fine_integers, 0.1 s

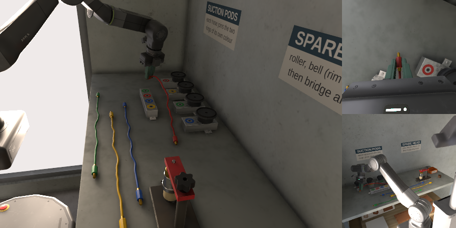R 687 283 62, -10 21 -97, 89 45 0, 14. Base. Camera 497 -794 483, 24 83 -50, 97 -25 6
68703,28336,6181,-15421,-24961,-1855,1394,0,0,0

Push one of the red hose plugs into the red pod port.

68770,28844,6379,-14587,-26657,-851,33,-18,2,0
